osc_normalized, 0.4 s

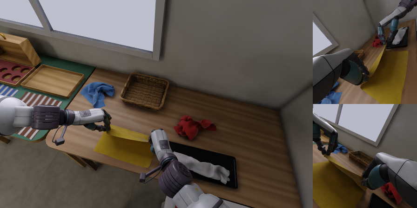R 691 -94 97, 22 33 -92, 81 46 36, 0, tips 20 48 154, 30 62 155, 5 60 154. L 646 140 92, 17 -20 -97, -84 48 -25, 0, tips 22 -48 154, 31 -66 156, 6 -63 155. Base. Camera 440 -192 777, 54 22 -81, 46 -89 7

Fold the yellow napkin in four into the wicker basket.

[-0.187, -0.043, -0.127, 0.037, -0.128, -0.059, 1.00, 0.000, 0.000, 0.000, 0.000, 0.000, 0.000, 0.000, 0.000, 0.000, -0.146, -0.033, -0.101, 0.059, -0.076, 0.012, 1.00, 0.000, 0.000, 0.000, 0.000, 0.000, 0.000, 0.000, 0.000, 0.000, 0.000, 0.000, 0.000]
